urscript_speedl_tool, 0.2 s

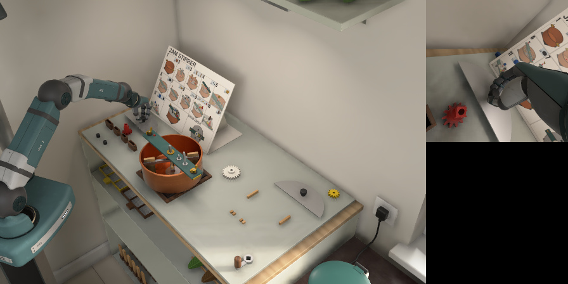R -342 1214 1632, 0 100 0, 46 0 89, 15, tips 15 31 124, 24 61 125, 5 61 125. Base. Camera 1270, -2 64 77, 100 4 0

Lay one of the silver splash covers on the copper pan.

speedl(in_tool([-0.057, -0.100, -0.179, 0.00, -0.01, 0.11]), a=5)
rq_move(254)
set_thumb([0.000, 0.000, 0.000])
set_index([0.000, 0.000, 0.000])
set_middle([0.000, 0.000, 0.000])
set_base([0.000, 0.000, 0.00])
